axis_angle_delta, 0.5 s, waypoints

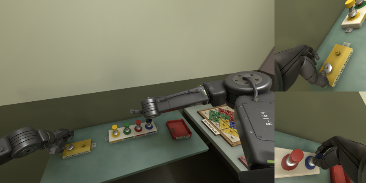R 519 -194 845, 0 2 -100, 86 -50 0, 15, tips 17 26 104, 20 50 105, 6 57 106, -9 36 47, -18 35 43. L 504 218 817, 0 0 -100, -92 40 0, 23, tips 13 -14 90, 14 -64 92, 5 -37 62, -8 -34 55, -18 -33 50. Base. Camera 141 -22 1317, 79 -22 -57, -27 -96 0

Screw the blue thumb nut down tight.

right position: 0.0 0.0 0.0; rotation: -0.02 -0.03 1.00 0.9; gripper: 0.0; thumb: -0.5 1.0 -0.3; index: -0.1 -0.3 -0.1; middle: -0.1 -1.4 -0.5; ring: 0.0 0.0 0.0; little: 0.0 0.0 0.0
left position: 0.0 0.0 0.0; gripper: 2.4; thumb: 0.0 0.1 0.0; index: 0.0 0.0 0.0; middle: 0.0 0.0 -0.1; ring: 0.0 0.0 0.0; little: 0.0 0.0 0.0
base: 0.0 0.0 0.0
